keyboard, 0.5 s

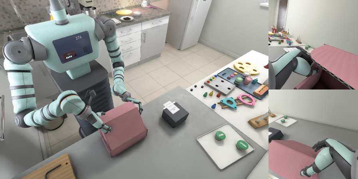R -135 574 353, 36 79 50, 48 30 -82, 69, tips 12 -1 105, 18 81 106, 3 80 106. L 15 658 448, 13 44 -89, -99 13 -9, 2, tips 13 -32 105, 17 -48 106, 4 -45 104. Base. Camera 775, 0 71 70, 100 0 0

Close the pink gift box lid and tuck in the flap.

R> d7 f18 w6 k1 l1 x5 thumb 0 -2 -1 index 0 0 -1 middle 0 -2 0 L> x2
